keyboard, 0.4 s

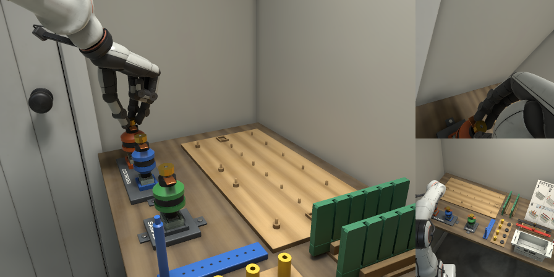R -197 245 754, -4 100 7, 54 -4 84, 13, tips 19 49 176, 35 85 178, 9 83 177, -15 61 80, -31 59 73. Camera 1228, -2 38 93, 100 5 0

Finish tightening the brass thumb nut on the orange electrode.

> a1 r1 w1 e10 x13 thumb 1 1 -1 index 0 -1 0
